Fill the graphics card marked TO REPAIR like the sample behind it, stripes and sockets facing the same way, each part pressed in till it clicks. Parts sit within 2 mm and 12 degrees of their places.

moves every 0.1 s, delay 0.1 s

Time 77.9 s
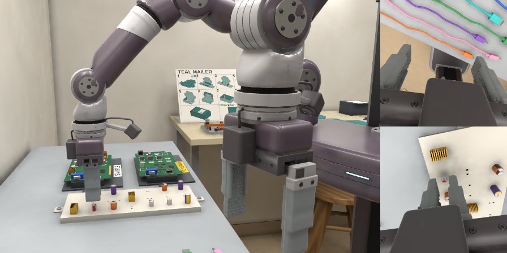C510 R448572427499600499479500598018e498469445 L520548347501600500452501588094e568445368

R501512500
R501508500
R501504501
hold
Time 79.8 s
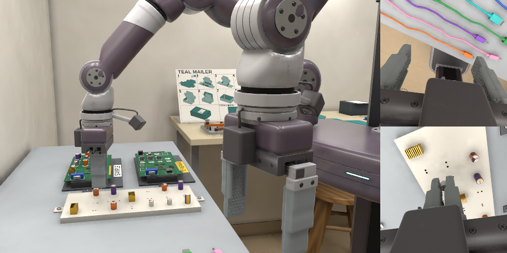C510 R451566442499600499507501600009e503461455 L520548347501600500452501588094e568445368

R513498568501538500500
R514499569501539500500
R514500569501539499500
R514500569501539499500
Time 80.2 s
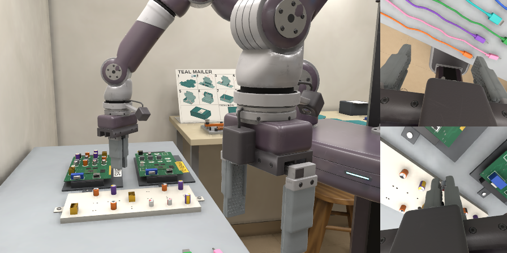C510 R456566471499600499560502580009e506458471 L520548347501600500452501588094e568445368

R513499568501538500500
R512501561501534500500
R510503552501529500500
R508508538502521500500
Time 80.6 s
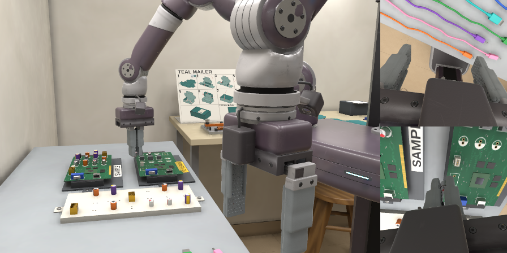C510 R462566498499600499592501539009e508459485 L520548347501600500452501588094e568446368

R506512525502514500500
R502508512501507500500
R501502504
hold
